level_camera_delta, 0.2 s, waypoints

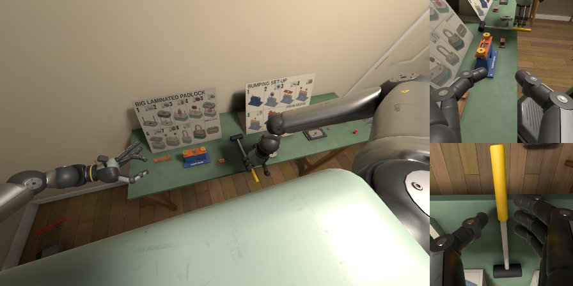R 199 694 291, -2 100 4, -95 -1 -31, 32, tips 0 -26 145, 23 24 146, 0 24 147, -23 24 146. L -290 546 223, 89 34 31, 31 3 -95, 36, tips 0 28 145, 23 -103 129, 0 -26 146, -23 -98 133. Base. Head -16 58. Camera 1599, 0 85 52, 100 0 0

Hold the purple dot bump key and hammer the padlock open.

R500530498500500500494t500504499i500499500m500498500r500497501 L500500500500501500499t500501500i500500500m500500500r500495495 B500501500 E501500
